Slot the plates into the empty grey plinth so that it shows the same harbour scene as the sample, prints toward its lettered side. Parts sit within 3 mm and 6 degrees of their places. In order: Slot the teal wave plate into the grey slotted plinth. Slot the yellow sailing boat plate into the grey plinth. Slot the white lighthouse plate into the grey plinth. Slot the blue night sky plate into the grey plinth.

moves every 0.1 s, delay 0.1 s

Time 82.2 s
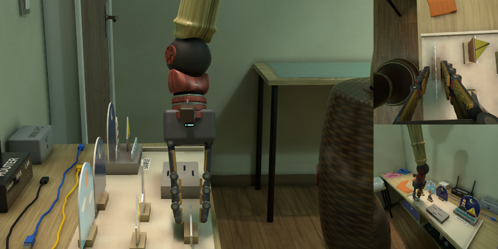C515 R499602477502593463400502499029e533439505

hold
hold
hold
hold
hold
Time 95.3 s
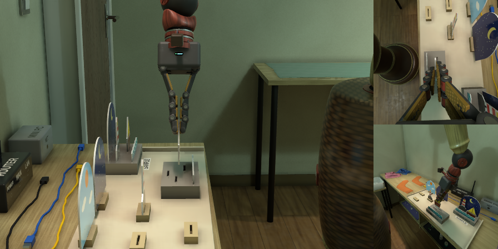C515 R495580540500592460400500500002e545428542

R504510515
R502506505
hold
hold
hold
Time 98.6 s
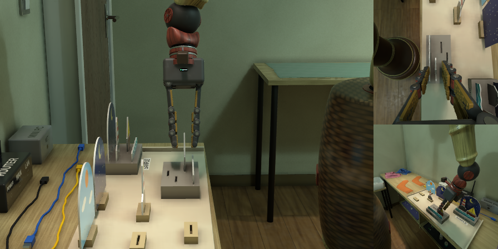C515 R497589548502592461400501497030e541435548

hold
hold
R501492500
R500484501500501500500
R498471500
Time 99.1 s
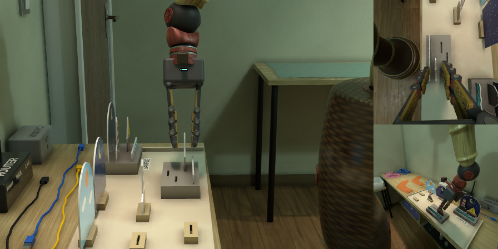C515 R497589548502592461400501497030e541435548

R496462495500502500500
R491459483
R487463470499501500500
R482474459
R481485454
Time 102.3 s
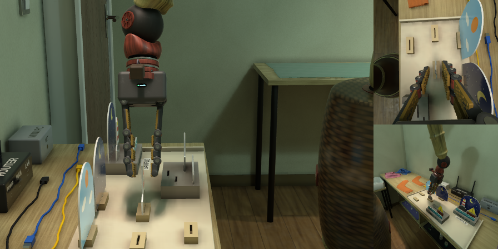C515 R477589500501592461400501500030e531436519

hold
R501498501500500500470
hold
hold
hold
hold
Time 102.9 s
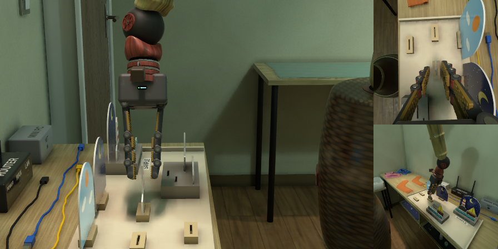C515 R477590500501592461400501500027e530436519

hold
hold
hold
hold
hold
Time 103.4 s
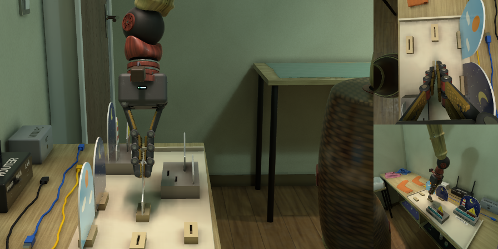C515 R477590500501592461400501500002e530436519

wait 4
R502498500
hold
hold
hold
R501493501
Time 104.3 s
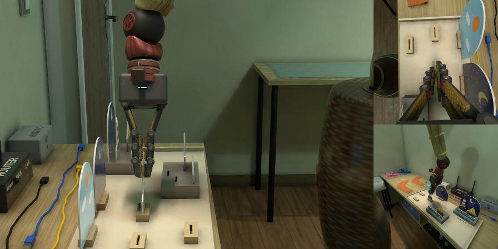C515 R477589499501592461400501500002e531436519

R501488501
R501483500
R502482501
R503478506
R507477515
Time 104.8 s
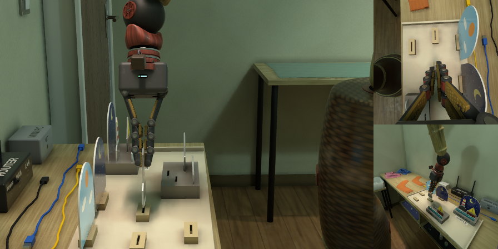C515 R478583500501592461400501500002e533432519

R514480529
R521485541
R524492548
R524498548
R521505542
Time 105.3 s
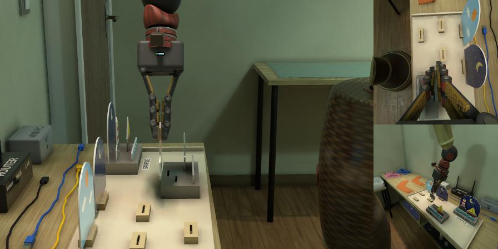C515 R487576517500592461400500500002e542426527

R517508534
R511510522
R506510511
hold
R501502500500500501500
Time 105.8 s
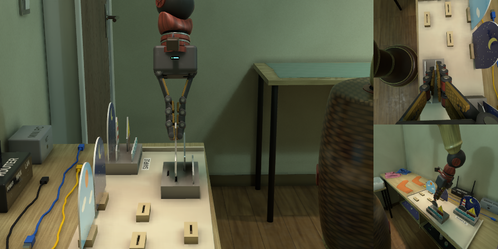C515 R493581530501592461400501500002e543428536

hold
R502499500
hold
R501501501500500499500
R501503502
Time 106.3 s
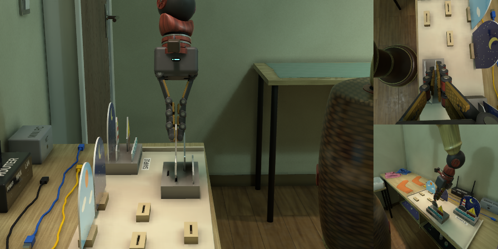C515 R493581530500592461400500500002e543428536

R501505501500499499500
R501505501
R501505500
R501505500500499501500
R502506500
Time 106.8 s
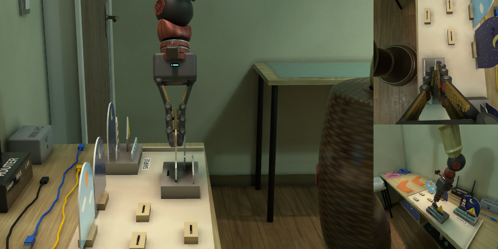C515 R493584530502592461400501499002e541431537

R501505500500498500500
hold
R501500500
hold
hold
R502499500500500500524
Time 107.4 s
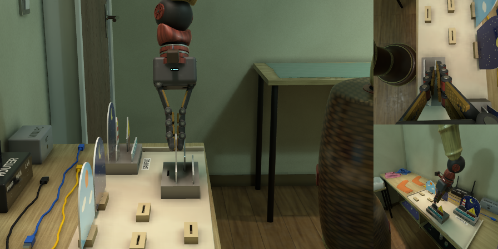C515 R493586530502592461400501497002e540432537

hold
hold
R501499500
hold
hold
hold
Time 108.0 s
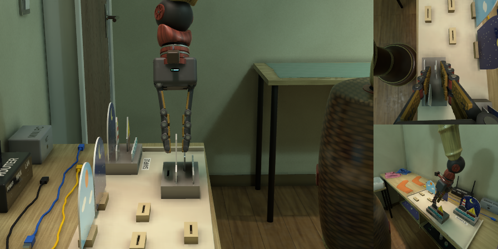C515 R493586530502592461400501497028e539432537

hold
hold
hold
hold
hold
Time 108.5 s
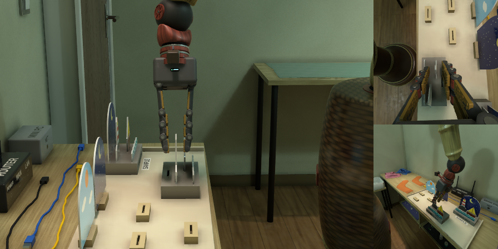C515 R493586530502592461400501497030e539432537

R501492502
R500483503
R497468505
R493457505500501500500
R483451502500502500500
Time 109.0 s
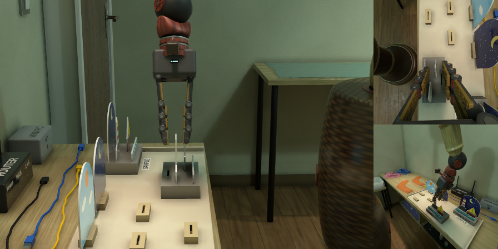C515 R492580531502592461400501497030e543428537

R474455497
R461468489499501500500
R453482483498500500500
R450496478
R451504477
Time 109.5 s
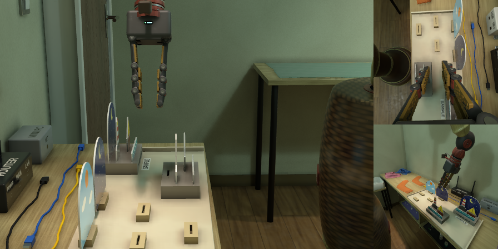C515 R477561529501592461400501499030e544423532

R457509478499500501500
R466511481498501501500
R479511487
R490510493
hold
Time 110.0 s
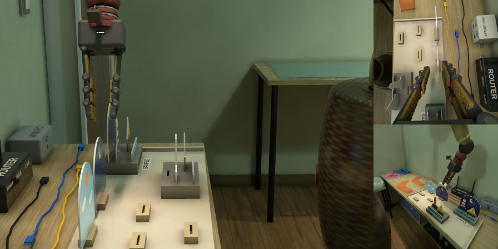C515 R456566519502591459400502499030e531433529

R501501500500500501500
hold
hold
R501503499
R501508499
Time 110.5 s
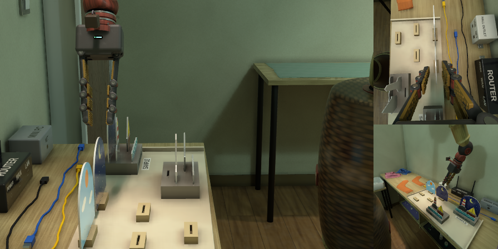C515 R455568518501591459400501500030e530434528

R502515498
R502518498
R502520497
R502518497
R502513498
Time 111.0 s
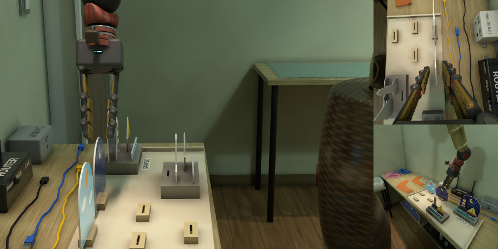C515 R455576517501591459400501499030e526439528

R502508499
R501503500
R501500500
hold
R501498501500500500470
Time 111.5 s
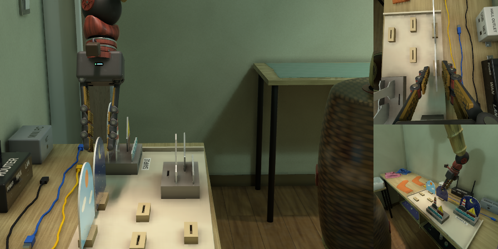C515 R455581516501591459400501499030e524441528

hold
hold
hold
hold
hold
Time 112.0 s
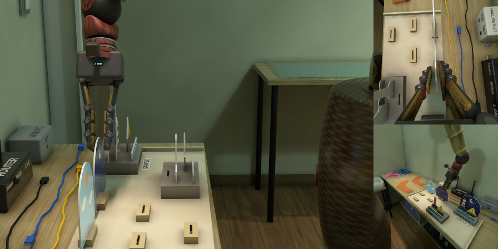C515 R455581516501591459400501500012e524441528

hold
hold
hold
hold
R502493500
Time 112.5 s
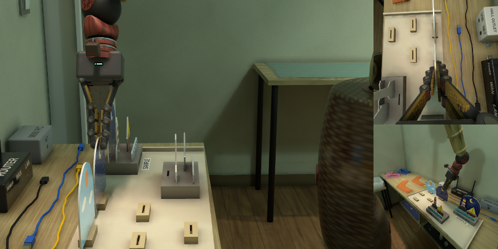C515 R455581516501591459400501500002e524441528

R502487500
R501482501
R503480502
R511477509
R521476517
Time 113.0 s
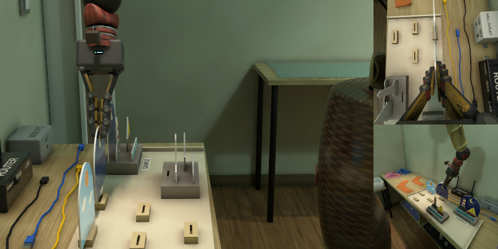C515 R456574516501591459400501500002e527438528

R533480527
R543487534
R547495538
R546500538500500500500
R542504534
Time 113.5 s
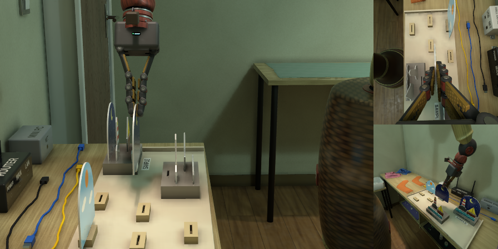C515 R475567531500591459400500500002e540428534

R536507529
R524510519
R513510510
R505507503
hold
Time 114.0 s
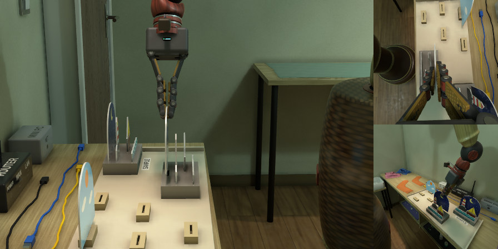C515 R488572542500591458400500500002e545427541

hold
hold
hold
R501500500
R501502500
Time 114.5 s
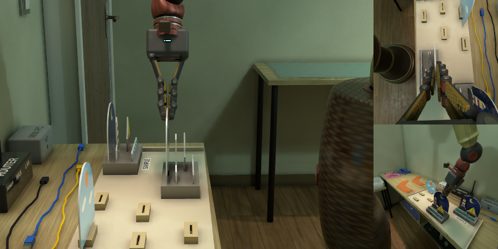C515 R488572542501591459400501500002e545427541

R501504500500499499500
R501504500
R501505500
R502506500
R502505500500499501500
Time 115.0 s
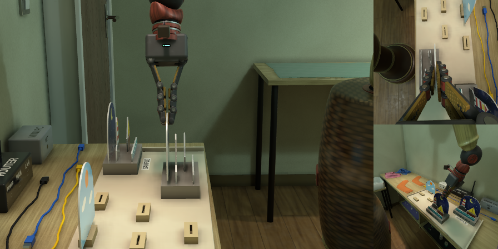C515 R488575542502591459400502499002e543429542

R501504500500498501500
R501502500500498500500
hold
hold
R501500499500499500524
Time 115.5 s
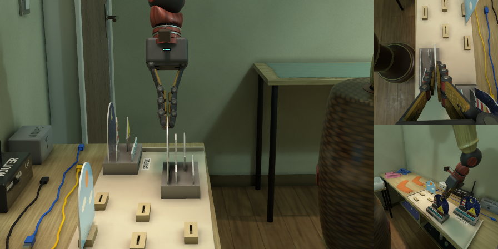C515 R488577542502591458400501497002e542430543

hold
hold
hold
hold
hold
Re494498502
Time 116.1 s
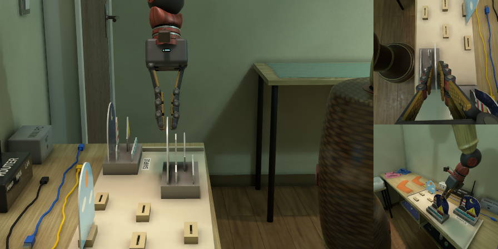C515 R488577542502591458400501497017e542431543

hold
hold
hold
hold
hold
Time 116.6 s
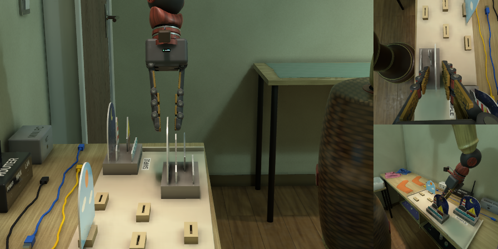C515 R488577542503591458400501497030e541430543

hold
R501492502
R501484503500501500540
R503470505500501500540
R507460507500501500540
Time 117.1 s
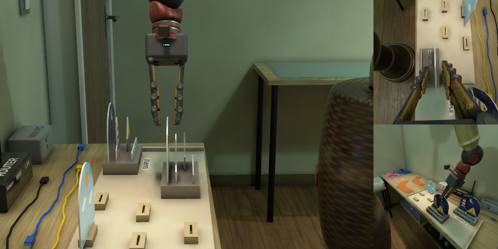C515 R488573543502591458400501498030e543428542

R513452507500501500540
R519451505500501500540
R530456502500501500540
R538463499500500500540
R539472496500500499540
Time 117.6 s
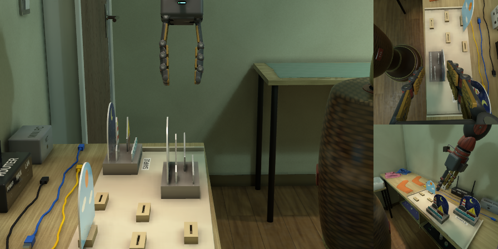C515 R498551545500591459400500500058e559415537

R535479496499500499540
R525487497499499499540
R516492498500499499540
R508496499500500499540
R504498499500500499534
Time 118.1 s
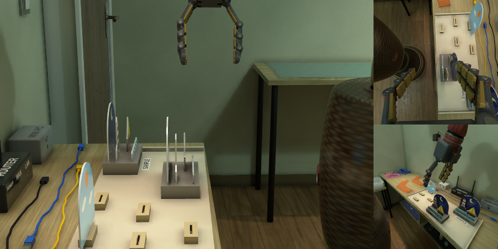C515 R512543543501591459400501499103e574408531

hold
hold
hold
hold
hold
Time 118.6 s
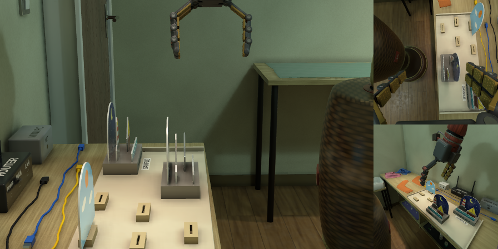C515 R512543543501591459400501499132e574407531

hold
hold
hold
hold
hold
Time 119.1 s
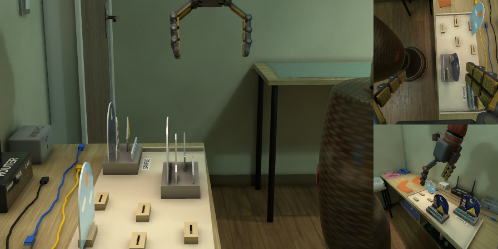C515 R512543543501591459400501499132e574407531

hold
hold
hold
hold
hold
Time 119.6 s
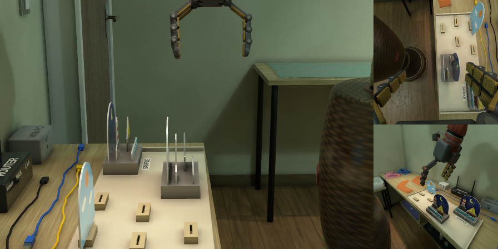C515 R512543543501591459400501499132e574407531

done
